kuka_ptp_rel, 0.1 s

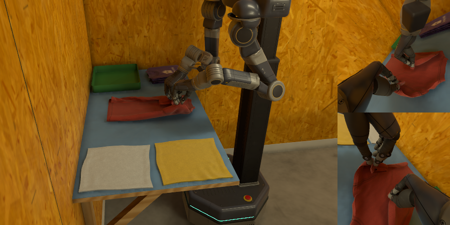R joints -33 1 -22 113 -21 -81 31, 331 52 859, 3 1 -100, 93 36 3, 0, tips 13 45 123, 21 45 124, 1 50 126, -13 48 122, -27 49 109. L joints -12 -27 30 133 55 -73 -50, 320 162 906, 21 -18 -96, -74 62 -27, 0, tips 17 -38 126, 20 -52 126, 8 -50 127, -13 -47 122, -27 -49 110. Torso joints 600. Base. Camera 552 1389 1564, -13 -86 -50, -99 15 -1

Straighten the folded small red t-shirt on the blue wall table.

R: PTP_REL {A1 0.00, A2 -0.16, A3 -0.04, A4 -0.85, A5 -0.14, A6 0.92, A7 0.39}
R: GRIP(0.1)
L: GRIP(0.1)
